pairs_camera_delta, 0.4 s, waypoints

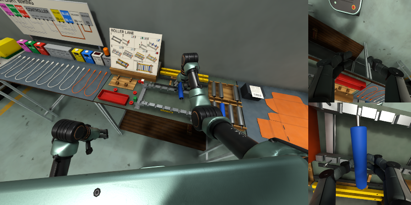R 185 -93 785, 0 56 83, -100 -3 2, 25, tips 0 -20 145, 12 22 146, -12 22 146. L -292 183 602, -2 37 93, -97 21 -11, 36, tips 0 27 145, 12 -26 146, -12 -26 147. Base. Camera 731, 0 -56 -83

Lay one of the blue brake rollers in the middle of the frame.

R: position x=-85 y=+10 z=+3 rotation rx=-0.1 ry=+4.1 rz=+6.8 grip=-15 thumb thumb_x=+0 thumb_y=+31 thumb_z=-18 index index_x=+0 index_y=-29 index_z=-13 middle middle_x=+0 middle_y=-29 middle_z=-13 | L: position x=+0 y=-1 z=+0 grip=+1 thumb thumb_x=+0 thumb_y=+0 thumb_z=+0 index index_x=+0 index_y=-1 index_z=+0 middle middle_x=+0 middle_y=+0 middle_z=+0 | base forward=+0 left=+0 turn_left=+0.0
